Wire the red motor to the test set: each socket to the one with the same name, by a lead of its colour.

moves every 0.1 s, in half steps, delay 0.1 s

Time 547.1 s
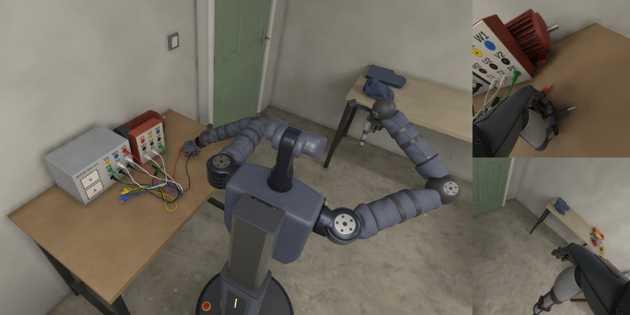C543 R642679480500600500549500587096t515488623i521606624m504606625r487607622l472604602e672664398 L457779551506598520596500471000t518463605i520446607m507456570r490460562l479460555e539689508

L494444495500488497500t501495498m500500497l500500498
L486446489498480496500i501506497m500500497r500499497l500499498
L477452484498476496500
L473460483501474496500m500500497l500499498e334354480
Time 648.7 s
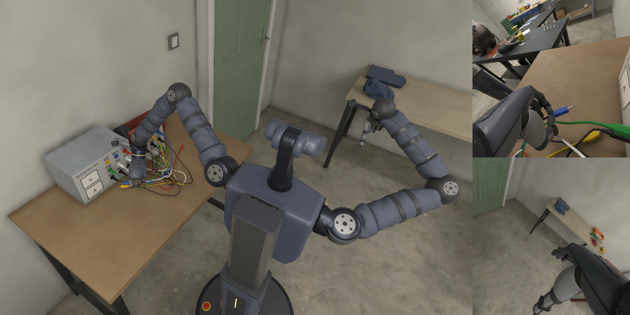C543 R642679480500600500549500587096t515488623i521606624m504606625r487607622l472604602e672664398 L399755473481598504491494599000t517462606i519447607m507456564r490459557l479459552e459646490

L505406517504516498500t502483490i503515490r500498499l500499499e553440481
L501426518505520497500t502487493i503512493m500499499l500499499e549458490
L497456516507528495500t502489495i502510495e535472492
L496480517508532496500t502488494i502511494e518478487
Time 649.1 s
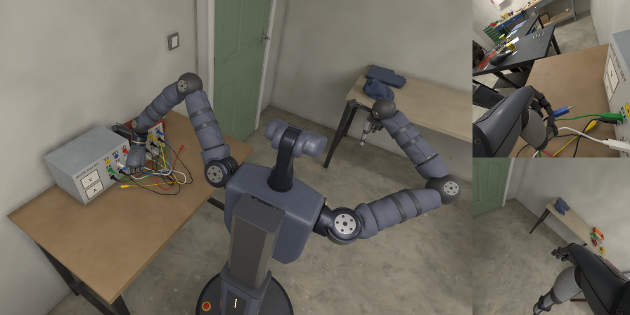C543 R643679480500600500549500587096t515488623i521606624m504606625r487607622l472604602e672664398 L400740476484598510504490599000t517463606i519448607m507455563r490458556l478458551e467638487

L496492517508534496500t502485492i503513492e511482486
L496500517508532496500t503483489i504515489e506488489
L496506515508530496500t502487492i502512492r499499499e497492488
L496516517508524496500t502488494i502510494e490498490
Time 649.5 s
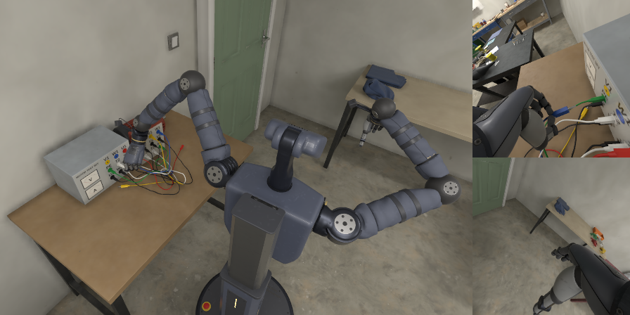C543 R642679480500600500549500587096t515488623i521606624m504606625r487607622l472604602e672664398 L399739480491598520530483594000t517462606i519448608m507455562r490457556l478458551e469633484

L497522520505518497500e485504496
L498522519504512498500
L499518514503508500500
L499510507
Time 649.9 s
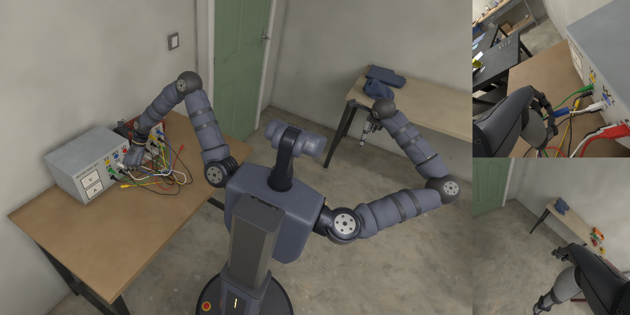C543 R642679480500600500549500587096t515488623i521606624m504606625r487607622l472604602e672664398 L399744484495597524539480590000t517462607i519448608m507455562r490457555l478458551e467634484

hold
L502500501
hold
L499500502
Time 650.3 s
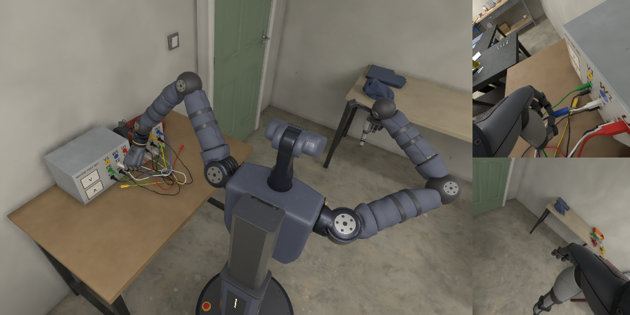C543 R642679480500600500549500587096t515488623i521606624m504606625r487607622l472604602e672664398 L399744485495597524539480590000t517462607i519448608m507455562r490457555l478458551e467635484

L491500505
L481500508500502500500
L474500513e488514508
L469500516500502500500e489520514
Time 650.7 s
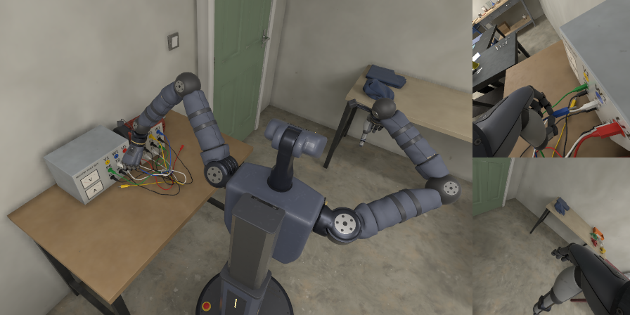C543 R642679480500600500549500587096t515488623i521606624m504606625r487607622l472604602e672664398 L396744487495597524540480589000t517462607i519448608m507455562r490457555l478458551e465636485

L467500519e486520512
L468500518500504500500
L472500516
L477498512
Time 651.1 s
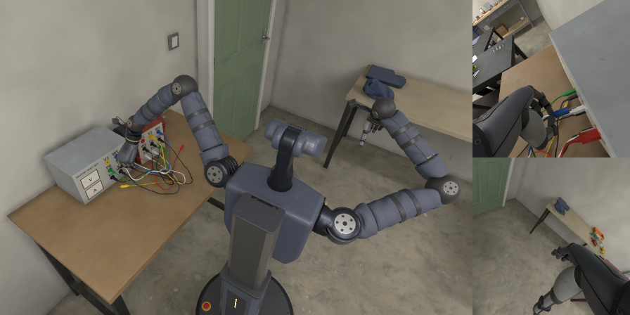C543 R642679480500600500549500587096t515488623i521606624m504606625r487607622l472604602e672664398 L389744490496597524542480589000t517462607i519448608m507455562r490457555l478458551e461640486

L484500510
L488500508
hold
hold
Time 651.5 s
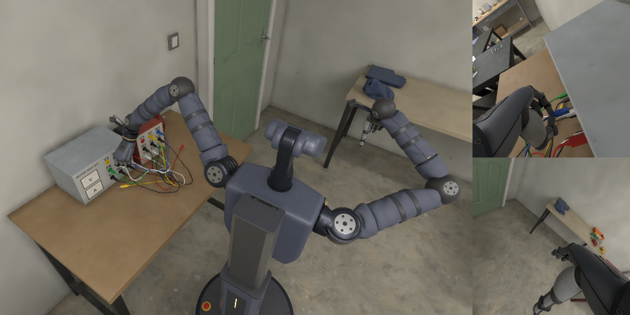C543 R642679480500600500549500587096t515488623i521606624m504606625r487607622l472604602e672664398 L387744492496597524542480589000t517462607i519448608m507455562r490457555l478458551e460641487

hold
hold
L496500502t502487492i502512492
L492498507t502485491i502513491
L488498508t503484490i503515490
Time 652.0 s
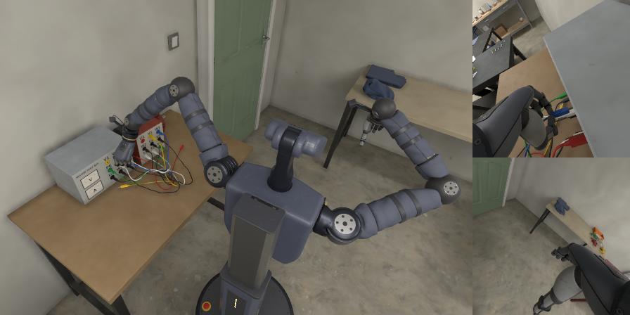C543 R642679480500600500549500587096t515488623i521606624m504606625r487607622l472604602e672664398 L386744492496597524542480589000t517462607i519448608m507455562r490457555l478458551e459642487

L486500512t504481488i504517488
L484500513500498500500t504479485i504519485
L486500512500496500500t505476483i505521483
L484500513502496501500t506474480i506523480
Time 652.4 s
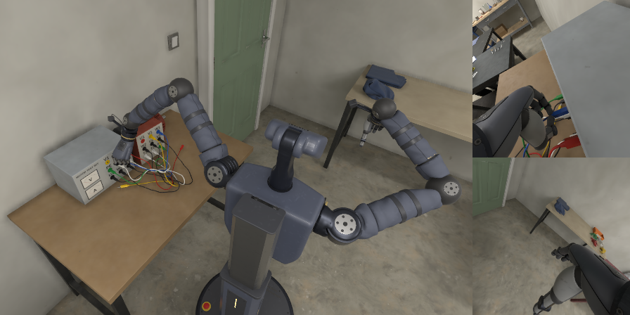C543 R643679480500600500549500587096t515488623i521606624m504606625r487607622l472604602e672664398 L385744493496597524541480589000t516462606i519448608m507455562r490457555l478458551e458643487

L483500515502496501500t507472478i506525478
L485500516
L486500514
Li507526477
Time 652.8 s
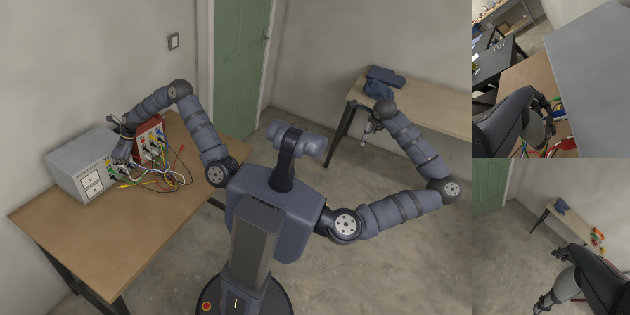C543 R643679480500600500549500587096t515488623i521606624m504606625r487607622l472604602e672664398 L383744494495597524538480590000t514460606i519447608m507455562r490457555l478458551e457644488

hold
Li506526478r500500501
L497500503500506500500t507480485i505519485m500500502r500501502l500501501
L501500498500510500500t504495495i501504495m500502507r500502506l501502505e509496502
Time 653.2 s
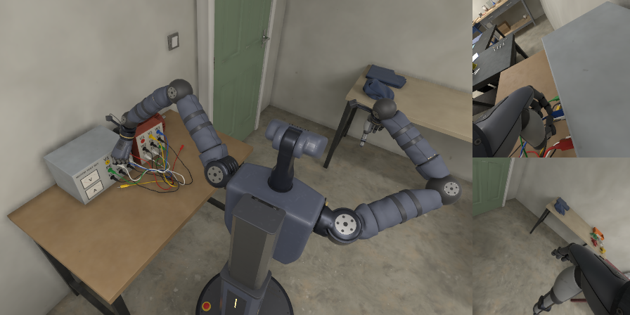C543 R643679480500600500549500587096t515488623i521606624m504606625r487607622l472604602e672664398 L383744494495597524538480590000t514460606i519447608m507455562r490457556l478458551e457645488

L501500498t503506501i499492500m500503508r500502508l501501506
Lt503508501i499490500m500501508l501502507
Lt502508502i499490501r500501505
Lt500504500i499496501m500500502r500500502
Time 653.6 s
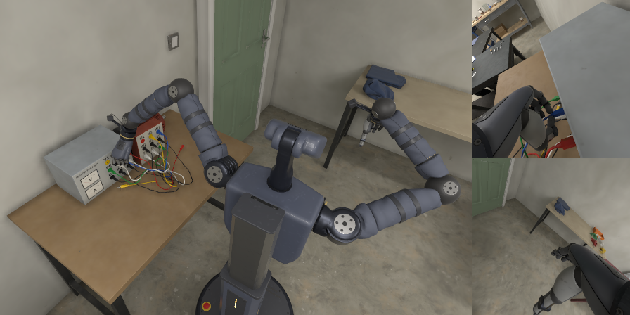C543 R642679480500600500549500587096t515488623i521606624m504606625r487607622l472604602e672664398 L384744494496597524541480589004t518467607i518439607m507457572r490459564l479461558e458644488

Lt500500499m499500502r500500501
Li500501500
L504494498
L508480493
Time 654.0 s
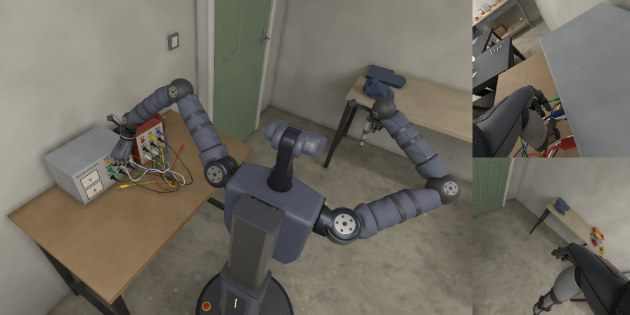C543 R642679480500600500549500587096t515488623i521606624m504606625r487607622l472604602e672664398 L384744494496597524541480589007t518469606i518437608m506457574r490459566l479461559e458644488

L519468482499496504500
L533466465498492509500
L538474453497486513500
L527486450495480519500
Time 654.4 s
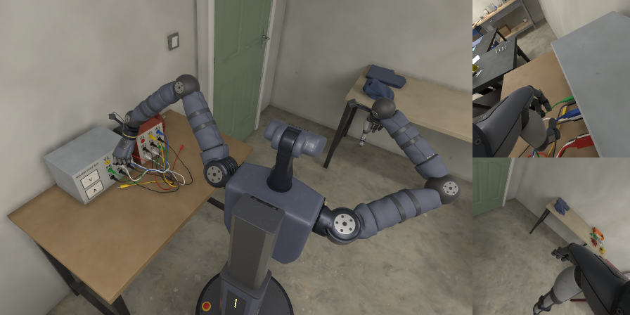C543 R642679480500600500549500587096t515488623i521606624m504606625r487607622l472604602e672664398 L388738489491597523539482590006t518468606i518437608m506457574r490459566l479461559e464639487

L516494451491474524500
L511500455491472524500
L509504456493472525500
L509508453493472528500
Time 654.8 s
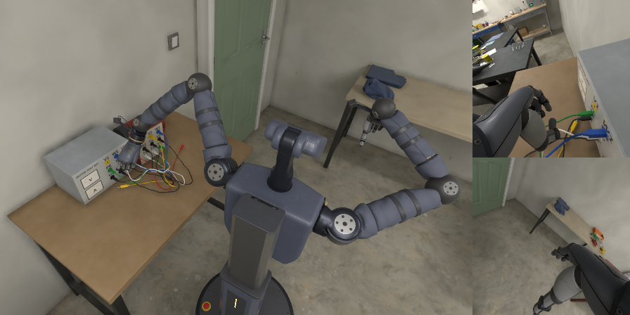C543 R642679480500600500549500587096t515488623i521606624m504606625r487607622l472604602e672664398 L391737478471594515523492597006t518468606i518437608m506457574r490459566l479461559e475641494

L509520451493474525500
L509536448495478519500
L507560449496484512500
L505582455497492507500
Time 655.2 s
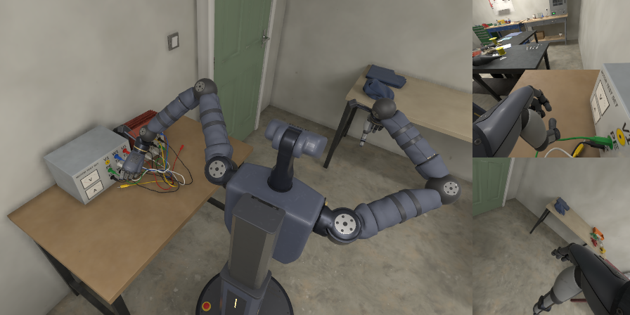C543 R643679480500600500549500587096t515488623i521606624m504606625r487607622l472604602e672664398 L393744466453588503505499600006t518468606i518437608m506457574r490459566l479461559e478654506

L503590464499496504500
L503580471500496503500
L502560478
L503542484499498502500
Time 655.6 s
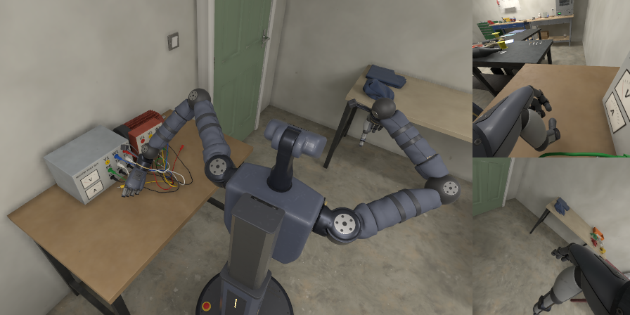C543 R642679480500600500549500587096t515488623i521606624m504606625r487607622l472604602e672664398 L393761459450587501503500600006t518468606i518437608m506457574r490459566l479461559e472668510

L502526491
hold
hold
hold
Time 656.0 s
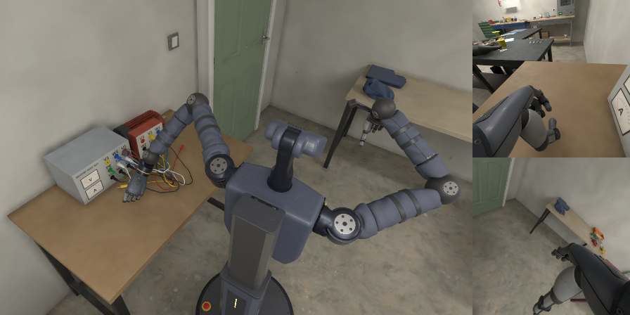C543 R642679480500600500549500587096t515488623i521606624m504606625r487607622l472604602e672664398 L393765458450587501502500600006t518468606i518437608m506457574r490459566l479461559e471671510

hold
L499508504t500501500i500499500
L497518507
L494526511501502498500
L493532515
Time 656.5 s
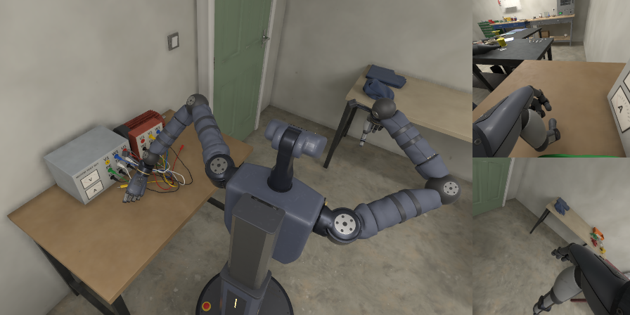C543 R642679480500600500549500587096t515488623i521606624m504606625r487607622l472604602e672664398 L392768460450587501502500600008t518469606i518436608m506457574r490459566l479461559e470674511

L492536519501502498500
L494538523500502497500
L495530535
L496520543
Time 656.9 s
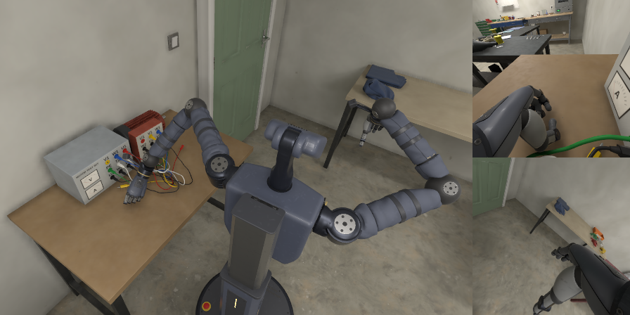C543 R642679480500600500549500587096t515488623i521606624m504606625r487607622l472604602e672664398 L391775465452588502504500600008t518469606i518436608m506457574r490459566l479461559e469680512

L498510550
L500502551
L501500550
L501500550
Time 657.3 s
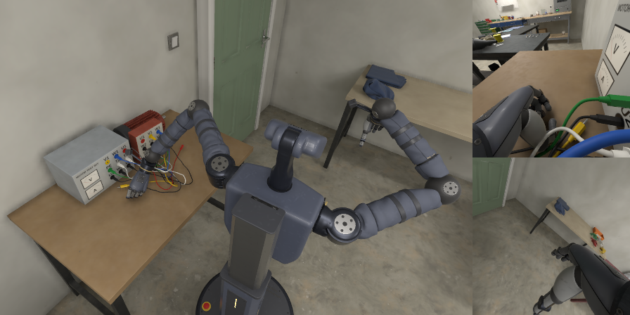C543 R642679480500600500549500587096t515488623i521606624m504606625r487607622l472604602e672664398 L391777474452587502504500600008t518469606i518436608m506457574r490459566l479461559e472681513

L501502550
L499502546t499501500
L494504533
L488508521
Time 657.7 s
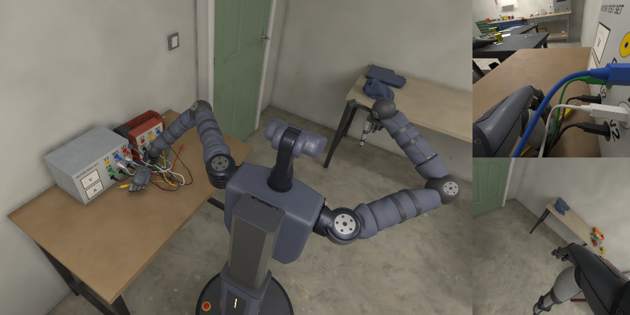C543 R642679480500600500549500587096t515488623i521606624m504606625r487607622l472604602e672664398 L391777485452588502504500600008t517469606i518436608m506457574r490459566l479461559e474683514

L488510508
L489510501
hold
Lt500501501
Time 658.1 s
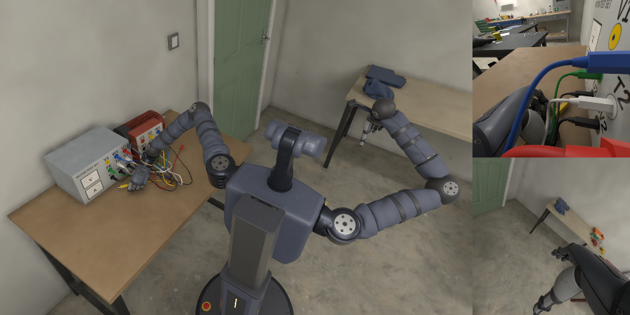C543 R642679480500600500549500587096t515488623i521606624m504606625r487607622l472604602e672664398 L388779486452588502504499600008t517469606i518436608m506457574r490459566l479461559e473684514

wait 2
L494504501499498502500
L489504501499498504500t501502500
L484506500499498504500
L483508502497496503500
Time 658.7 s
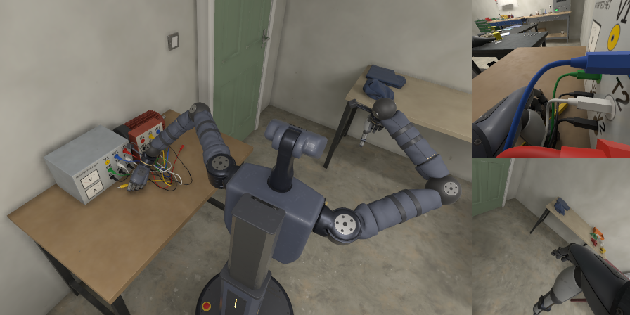C543 R643679480500600500549500587096t515488623i521606624m504606625r487607622l472604602e672664398 L387779486450586502504499600008t517470606i518436608m506457574r490459566l479461559e472686514

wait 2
Li499500500
hold
Lt500498501i500504500
Lt500496501
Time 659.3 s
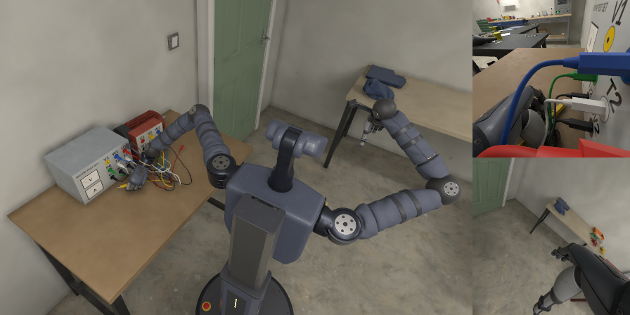C543 R643679480500600500549500587096t515488623i521606624m504606625r487607622l472604602e672664398 L386779486449586501502500600008t518470606i518437607m506457574r490459566l479461559e472687514

Li501505501
Lt500496500i501505500
Li501505500
Li500505500
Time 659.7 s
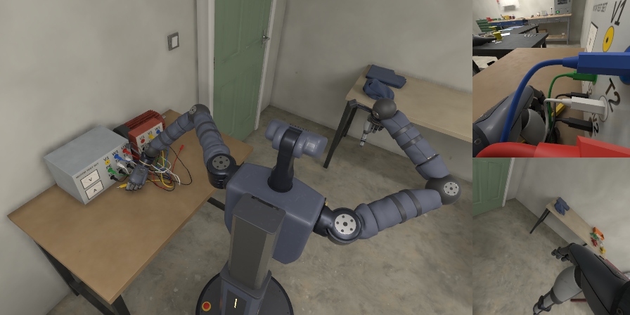C543 R643679480500600500549500587096t515488623i521606624m504606625r487607622l472604602e672664398 L386779486449586501503500600002t518466606i519442608m506457574r490459566l479461559e472687514

Lt500502500i499500500
Lt500493497i501507496m500500499r500500499l500500499
Lt502484492i503514491m501500497r500500497l501500498
Lt502479488i504519487l501500497
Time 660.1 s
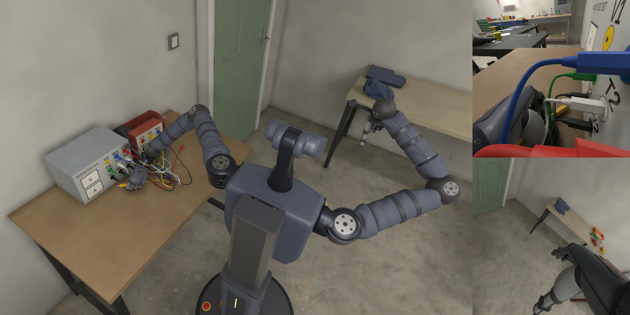C543 R643679480500600500549500587096t515488623i521606624m504606625r487607622l472604602e672664398 L386779486449586501502500600000t518463604i519446606m506457573r490459564l479461558e472687514

Lm500500497r500500497
L499498492t502481489i504518488m500500497r500500497l501500497
L502494481500500497500t502481488m500500497
L503492471499500494500t503480487i504519487m500500497r500500497l500499498
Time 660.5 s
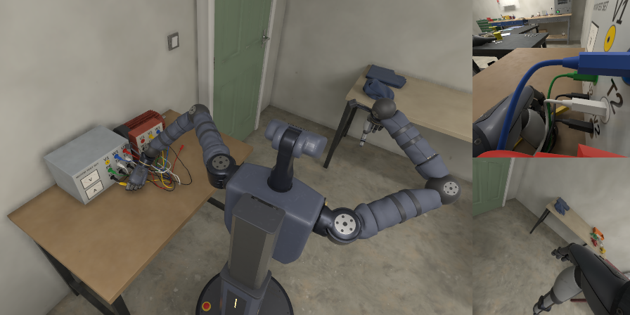C543 R642679480500600500549500587096t515488623i521606624m504606625r487607622l472604602e672664398 L386779484449586501503500600000t518462605i519448607m507457569r490460561l479461555e472686514

L501488460499502492500t503479486i504519486m500500497l500500498
L502488450499506492500m500500497r500499497l500499498
L501490442501508493500i504520485m500500497l500499498
L502486440499510492500
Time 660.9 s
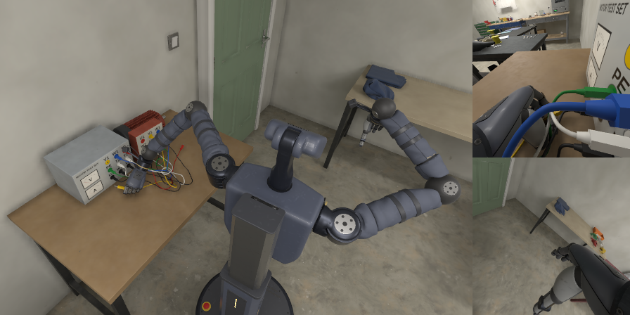C543 R642679480500600500549500587096t515488623i521606624m504606625r487607622l472604602e672664398 L386777475454589503507500600000t518462606i519448607m507457565r490459558l479460552e468681511

L501478444499510492500m500499498r500499498l500499499
L503468458499512492500
L504464470499514492500
L507466482498514493500t503480487i504519486m500499499r500499499l500499499
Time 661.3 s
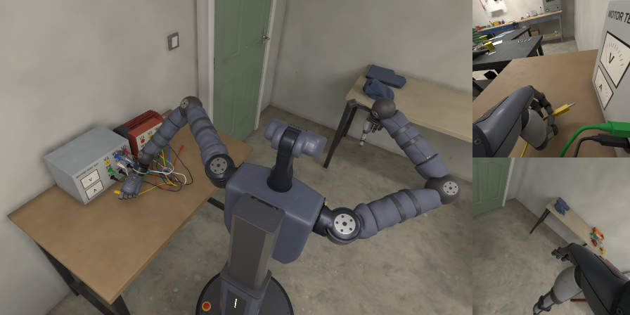C543 R642679480500600500549500587096t515488623i521606624m504606625r487607622l472604602e672664398 L387771465461592506516500599000t518462606i519448607m507456563r490458556l478459551e464672508

L506474489498510496500t502483490i503515489
L501484496500506497500t501488493i502512493m500499498r500499499l500499499
L498494499t501489494i502510494m500499499r499499499
hold
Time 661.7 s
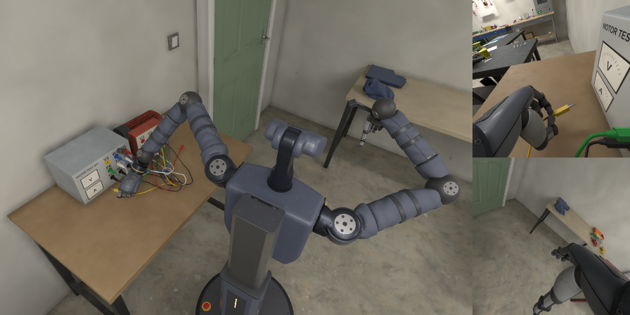C543 R642679480500600500549500587096t515488623i521606624m504606625r487607622l472604602e672664398 L388767464463593508521500598000t517462606i519448608m507455562r490457555l478458550e464668506

Lm500500501
hold
Le507510508
Le514518514
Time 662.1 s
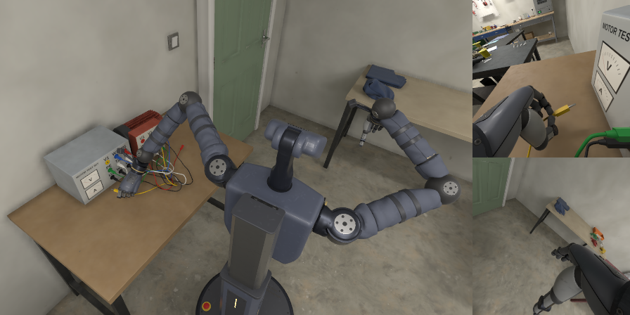C543 R642679480500600500549500587096t515488623i521606624m504606625r487607622l472604602e672664398 L388767464463593508521500598000t517462606i519448608m507455562r489457555l478458550e464668506

Le516522515
Le519520515
Le519524515
Le519528515
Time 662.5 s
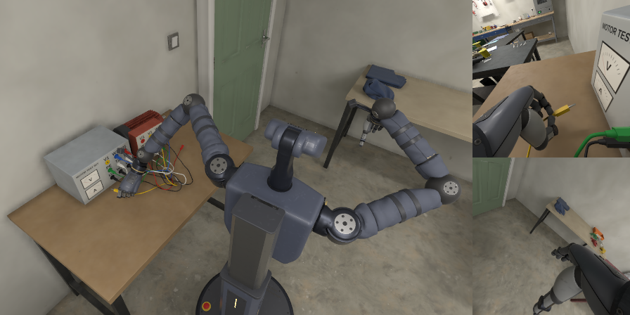C543 R642679480500600500549500587096t515488623i521606624m504606625r487607622l472604602e672664398 L388767464463593507521500598000t517462606i519448608m507455562r489457555l478458550e468673510

Le519528515
Le517534514
Le523536516
Le526540516
